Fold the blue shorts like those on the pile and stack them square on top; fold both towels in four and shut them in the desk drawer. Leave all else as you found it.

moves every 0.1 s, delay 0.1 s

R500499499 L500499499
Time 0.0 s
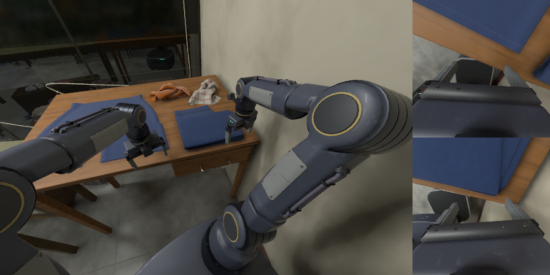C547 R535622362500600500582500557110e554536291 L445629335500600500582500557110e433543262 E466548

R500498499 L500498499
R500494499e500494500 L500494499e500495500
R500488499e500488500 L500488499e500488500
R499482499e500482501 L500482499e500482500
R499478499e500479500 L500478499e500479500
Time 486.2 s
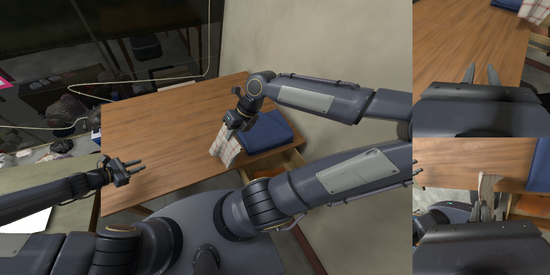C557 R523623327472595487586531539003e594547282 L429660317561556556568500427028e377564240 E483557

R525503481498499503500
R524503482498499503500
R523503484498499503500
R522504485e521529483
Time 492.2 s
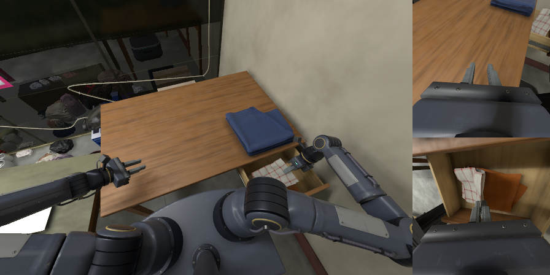C557 R599682316470595488587532537003e624612247 L429659317560556556568500427028e377564240 E483557

R516516502501503495500
R516516503502503495500
R515515502502503496500
R515515502502503496500
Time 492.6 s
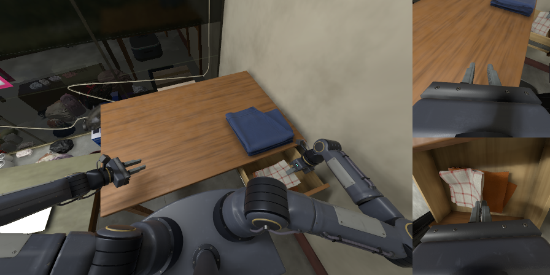C557 R606690318476597491590526534003e623615247 L429659317560556556568500427028e377564240 E483557

R515514502502503495500e499508499
R515515502501503495500e499511499
R515516503502503495500e499510500
R515516503502503495500
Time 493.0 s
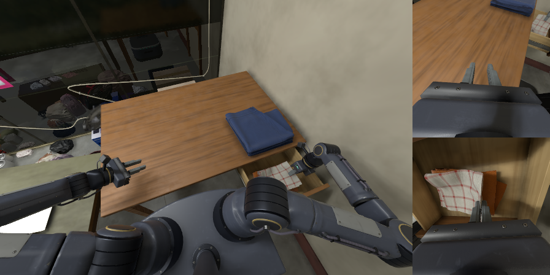C557 R613697319482598494593519531003e623619247 L429660317560556556568500427028e376564240 E483557

R514515502501503495500
R513513502501503496500
R511511501501502497500
R508508501501501497500
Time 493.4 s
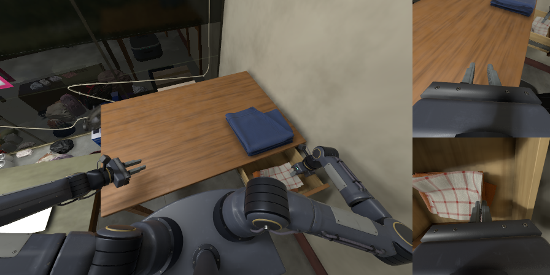C557 R619703320488599496595513527003e623622247 L429660317560556556568500427028e376564240 E483557

R504504501501501498500
R502502500
hold
hold
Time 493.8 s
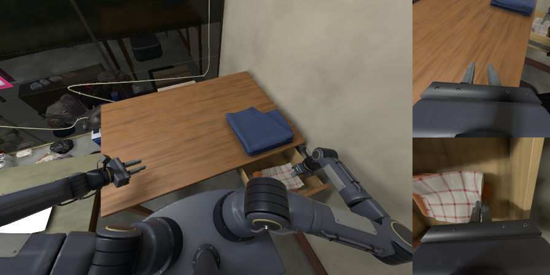C557 R621706320490599497596511526003e623623247 L429660317560556556568500427028e376564240 E483557

hold
hold
hold
R498499500
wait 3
Re502491504
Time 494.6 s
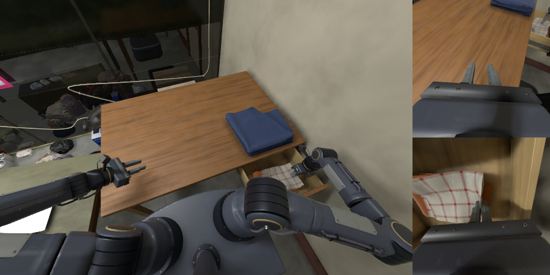C557 R620705320490599497596511526003e623623247 L429660317560556556568500427028e376564240 E483557

Re505472511
Re506456520 Le498500501
R500499500e505451526
Re501454527
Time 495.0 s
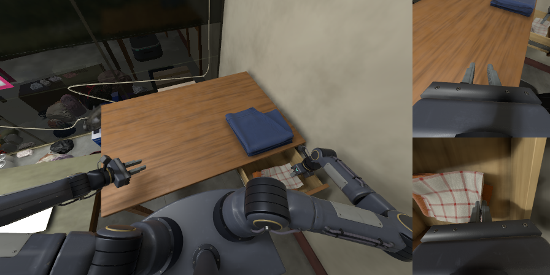C557 R620706320490599497596510526003e625613252 L429660317560556557568500427028e376565240 E483557

Re498457529
Re496463531
Re494466532
Re493472531
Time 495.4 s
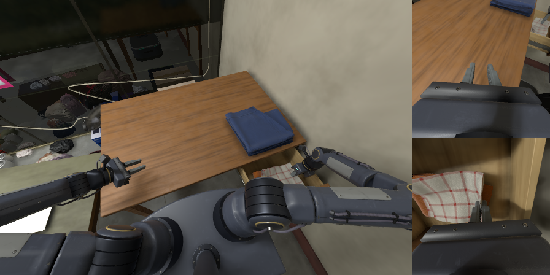C557 R620705320490599497596511526003e624593265 L429659317560556556568500427028e377564240 E483557

Re491474532
Re490478532
Re489481531
Re489484528
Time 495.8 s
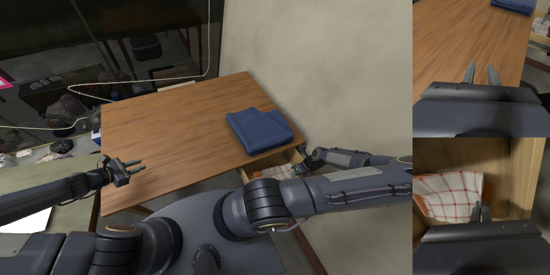C557 R620705320490599497596510526003e620582278 L429660317560556557568500427028e376564240 E483557

Re489487527
Re489489525
Re488491525
Re488493524
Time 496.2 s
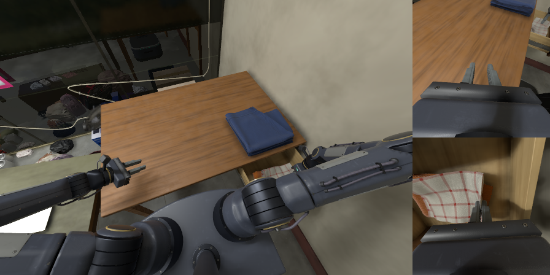C557 R620706320490599497596511526003e616576290 L429660317560556556568500427028e376564240 E483557

Re492495517
R500499499
hold
hold
